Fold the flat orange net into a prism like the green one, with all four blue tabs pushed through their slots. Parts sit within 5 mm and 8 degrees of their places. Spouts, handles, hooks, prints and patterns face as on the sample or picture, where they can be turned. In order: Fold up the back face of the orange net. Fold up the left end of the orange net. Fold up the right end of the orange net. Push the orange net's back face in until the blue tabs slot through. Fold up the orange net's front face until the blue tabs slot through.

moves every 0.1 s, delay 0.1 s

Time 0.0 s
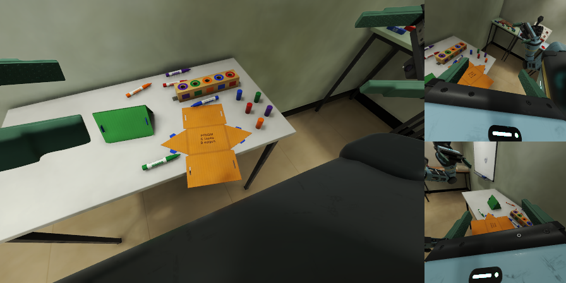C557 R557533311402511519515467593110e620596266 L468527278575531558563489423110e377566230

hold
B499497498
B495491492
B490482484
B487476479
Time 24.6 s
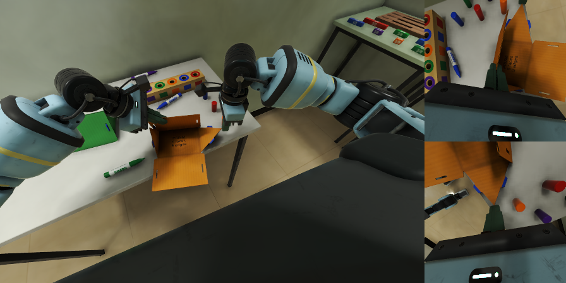C557 R511606330489599499489500599000e589569315 L463599330548581533513531406001e395572250

R483489498498500515500
R481494497498500517500
R480499497498500517500
R480504498498500516500
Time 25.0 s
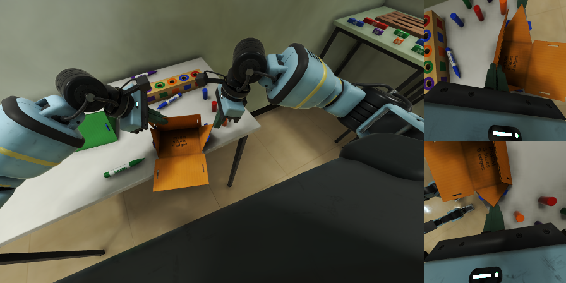C557 R503602329467594496489500599000e592570313 L463599330548581533513531406001e395572250

R481507498498500515500
R484507498498500514500
R489506498498500511500 L500501499502500500500
R493505499499501508500 L500501498504500500500
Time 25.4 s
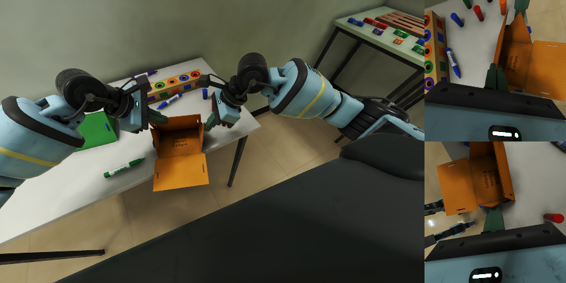C557 R496605329448585494489500599000e595576309 L463599330549581533513531406001e395572250

R496503500 L500502497506500501500
R498501500500500502500 L500503496507500501500
L500502497505499500500
R500500500500500500500
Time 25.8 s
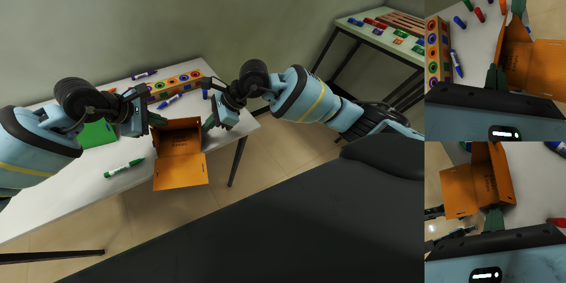C557 R494606329443582494489500599000e596578308 L463599329548578540513539409001e393574247

L500502500500500500500
R500500500
L500502500
R499500500500499500500 L500502500501500500500
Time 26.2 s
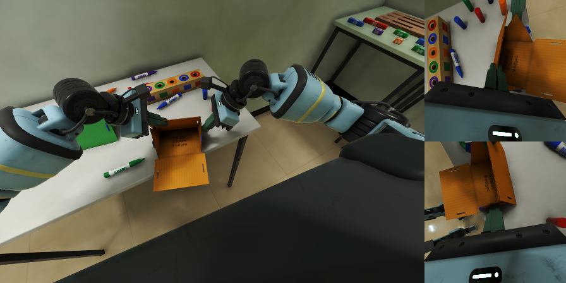C557 R494606329443582494489500599000e596578308 L463599328548578540513539409001e392574247

R498500500 L500502499502500500500
R497500500
R496500500
R496500500
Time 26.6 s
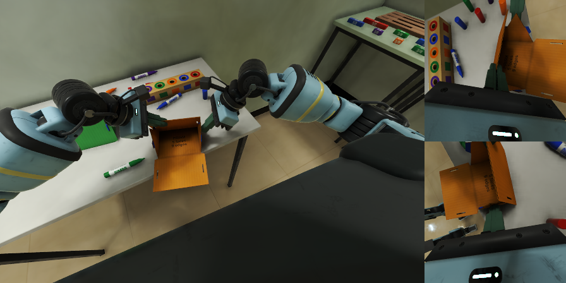C557 R494606329443582493488500599000e595579308 L463599328547578541513540409001e392574246

R496500500
R496500500
R496500500
R496500499
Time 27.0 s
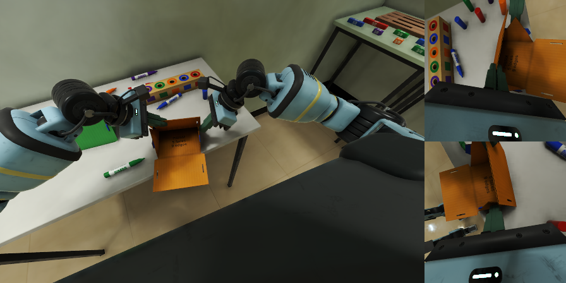C557 R492606329443582493488500599000e594579308 L463599328547578541513540409001e392574246

R497500499
hold
hold
R500500499 L502501499503500500500
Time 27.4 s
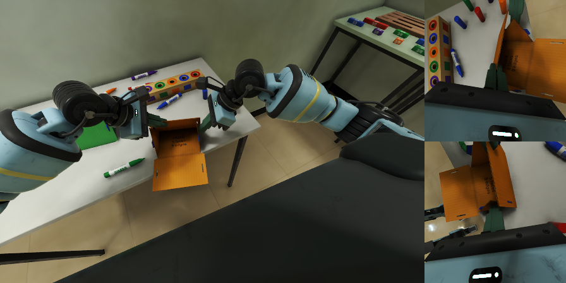C557 R492606328443582494488500599000e594579308 L463600328547578542513541410001e392574246

R503499498500499500500 L502502498505500500500
R512498499500499499500 L502503497506500500500
R520497499501500497518 L501503497505500501500
R522496488507501495500 L500502497504500501500
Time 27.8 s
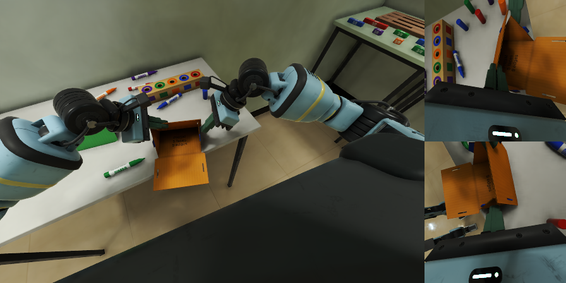C557 R495605328444583493488500599000e596578308 L464600327547575547512547413001e391576244

R518495475513502493536 L500502498503499500500
R511496467515502493500 L500502498503499500500
R504498466515502493528 L500502498503500500500
R495500469513502494500 L500502498503500500500
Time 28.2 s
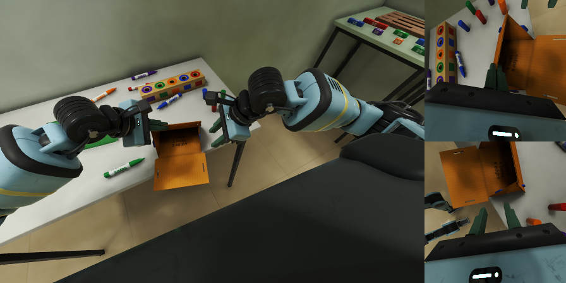C557 R502603317453587510489482598045e601576306 L464601326546572551512552415001e390577241

R486502471510502495528 L499503499503500500500
R480503473509501496500 L499503500501500500500
R477505475508501497528 L499504501499500500500
R475506476508501497500 L500503501498500500500
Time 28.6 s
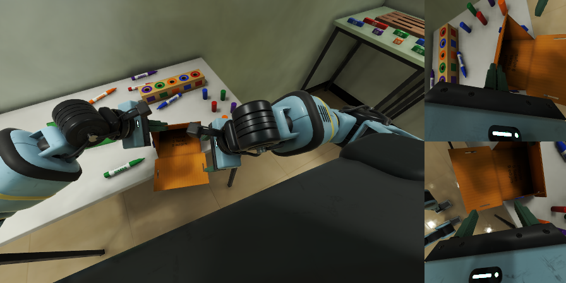C557 R495604304459588526489468594087e589581309 L464601326546572553512554416001e389578240

R475507477508501497516e452505506
R475515485506501497500e462494509
R478524495504500498500e475496504 L499501501
R485524502502500499500e489503499 L499502501500500500500
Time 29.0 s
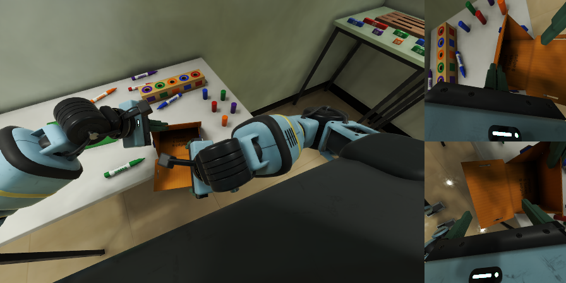C557 R484610296464586536489458590110e570583312 L464601326546572551512552416001e390578241

R491518505
R496509504
R499503501
hold
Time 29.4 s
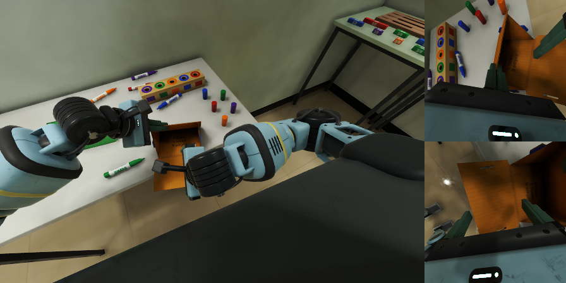C557 R480617298464586536489457590110e567584311 L464601326546573551512552415001e390577241

hold
R500500503
R500500506500499500500
R501496507
R501491507
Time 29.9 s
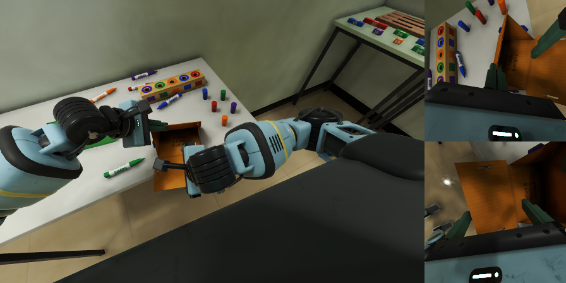C557 R481616299464586536488457590110e568584312 L464601326546573551512552415001e390577241

R500484507500499501500
R499479508500499502500
R498475510500498504500
R497473513499497506500
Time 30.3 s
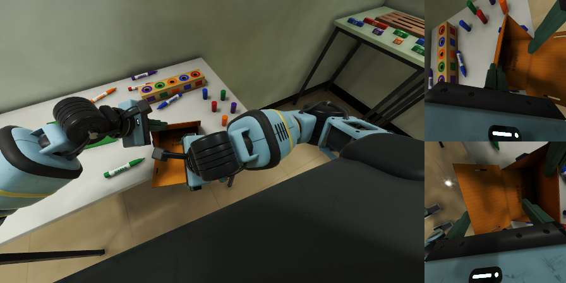C557 R480609301461586535488458590110e569581314 L464601326545572552513552416001e390577241

R497474516498497507500 L501502499
R497477518496497507500
R496483520491498506500
R496488520487498505500
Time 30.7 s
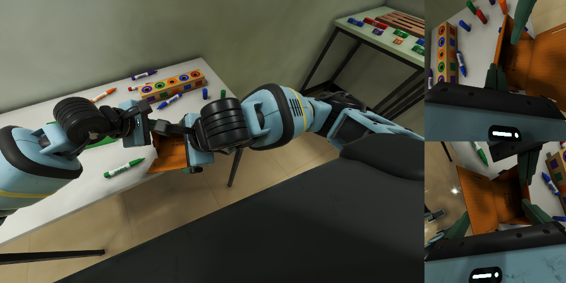C557 R479598308452583527487462592110e575576315 L464601326546573552512552416001e390577241

R496494518485498504500
R497499516484499503496
R499506513484499502500
R502512510485499501500
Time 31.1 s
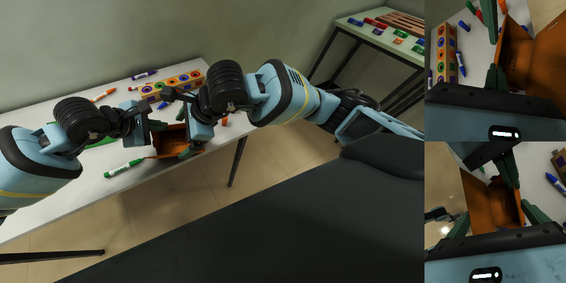C557 R478596316446584506487484598106e580574315 L464601326546573551512552416001e390577241

R503513507489500500500
R502510505492500500500
R500506502
R500503501499500500497
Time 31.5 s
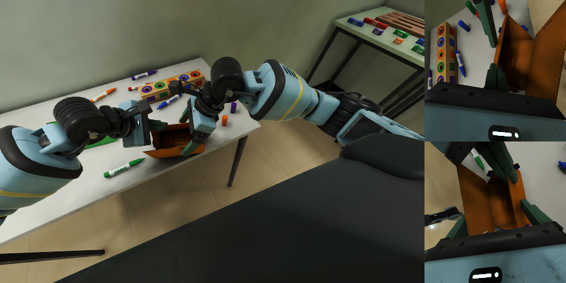C557 R479601318446584493487500599106e582576314 L464601326546573551512552415001e390577241

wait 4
L500500500500500500500
hold
R500500500
hold
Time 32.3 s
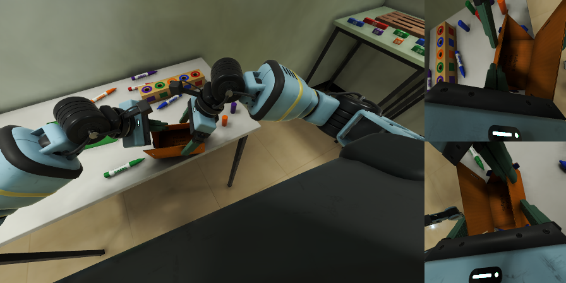C557 R479601318446584493487500599103e582576314 L464601326546573551512552415001e390577241

L500500500500500500521
hold
hold
hold
L498498499
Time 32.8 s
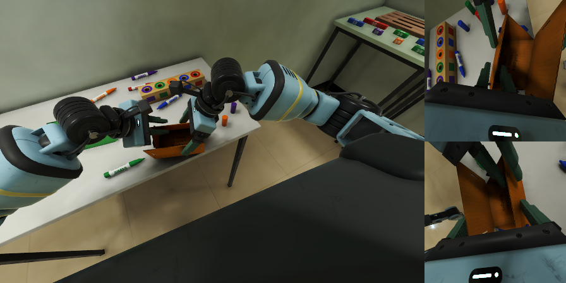C557 R479601318446584493487500599103e582576314 L464601326546573551512551415022e390577241

L494492495501500500500
L489485490501500500504
L483478484
R500500501500500500490 L479475483497500500518
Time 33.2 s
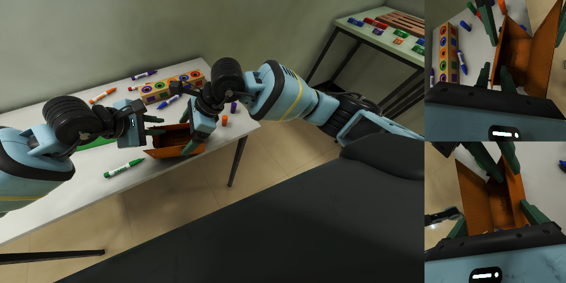C557 R479601318446584493487500599103e582576314 L462597323546572551512552416026e387576239

R499500505500500500490 L477477487494500501500
R498500509500500500490 L476483492492500502521
R498501510500500500490 L475485495492500502500
R499501510500500500490 L477487496492500502512
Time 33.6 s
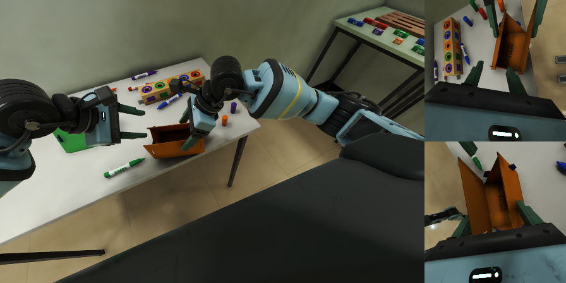C557 R479601321446584493487500599088e581576314 L452588318545577546512546412058e381569236

R499501510500500500490 L483490497494500501500
R498501509500500500490 L489494498496499501500
R498501508500500500490 L494497499
R499501506500500500490 L498500500499500500500
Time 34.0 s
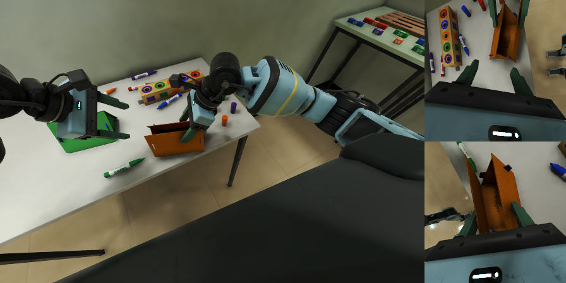C557 R478601325446584493486500599069e580575315 L444583316543581539512538408070e379564235

R500501503500500500490
R500500501500500500490 L501500500
R500500500500500499490
R500500500500500499490
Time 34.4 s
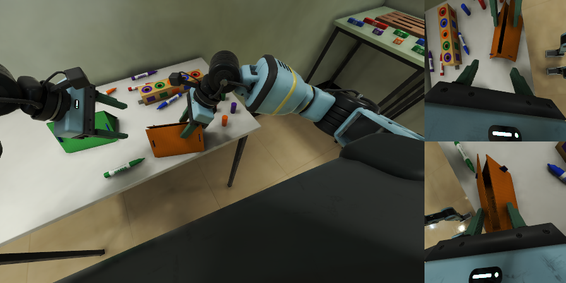C557 R478601326446584493486500599049e580575315 L443583316543582539512537408070e379564235

R500500500500500500490
hold
hold
hold
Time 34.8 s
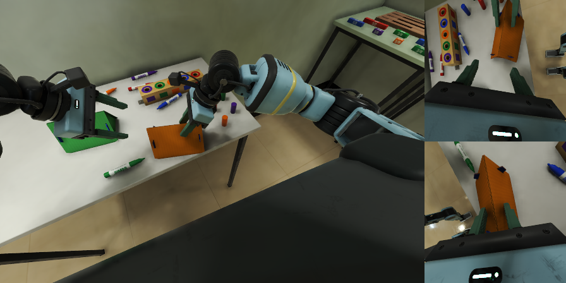C557 R478601326446584493486500599038e580575315 L443583316543582539512537408070e379564235

R501500500500500500520
R502498501500500500525
R505492501
R510484501500500500515
R521475501502500499500
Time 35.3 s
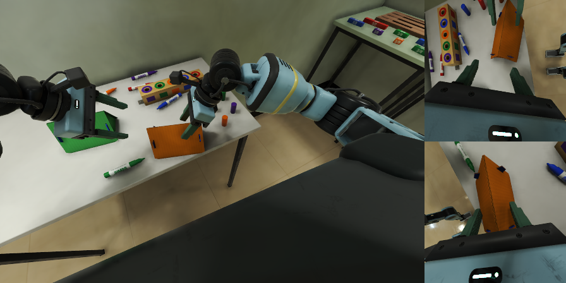C557 R479600326446584493486500599063e581574315 L443583316543582539512537408070e379564235

R531470501504500498500
R538471500507501497500
R540477498509501496500
R533483497508500496500
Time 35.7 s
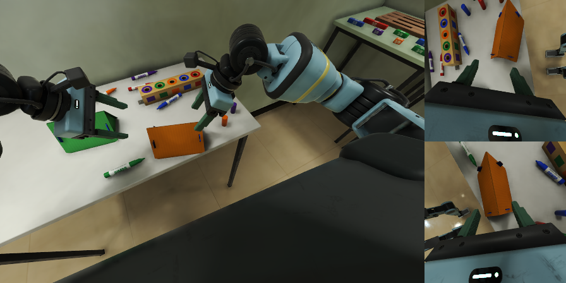C557 R491588327448586498487494599070e591568315 L443583316543582539512537408070e379564235

R522489498505500497500
R510495500
R503499500
R500501500500500500500
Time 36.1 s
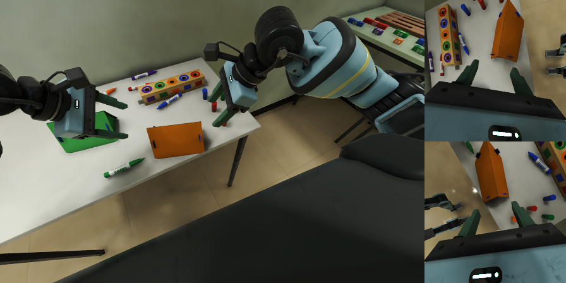C557 R502582326452587506487486598069e599563313 L443583316543582539512537408070e379564235

hold
hold
R500500500
hold
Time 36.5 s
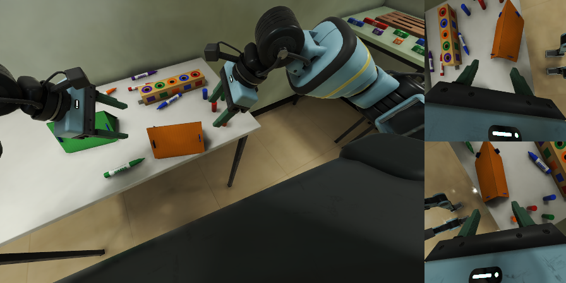C557 R502583326452587506487486598069e599563313 L443583316543582539512537408070e379564235

hold
hold
hold
hold
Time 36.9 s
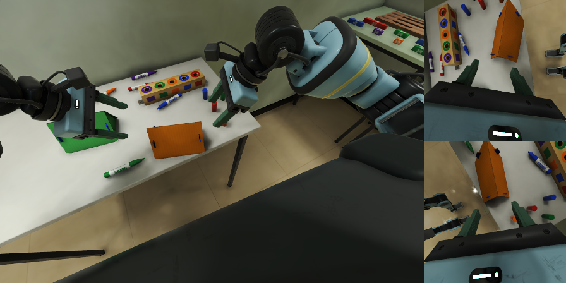C557 R502582326452587506487486598069e599563313 L443583316543582539512537408070e379564235

hold
hold
hold
hold
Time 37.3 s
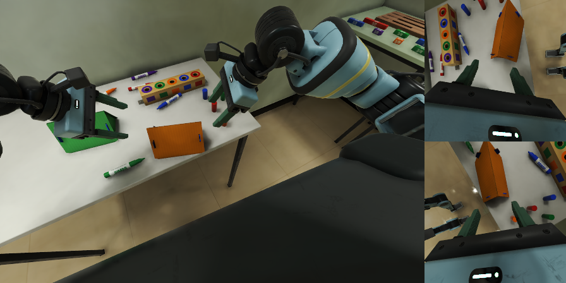C557 R502582326452587506487486598069e599563313 L443583316543582539512537408070e379564235

done
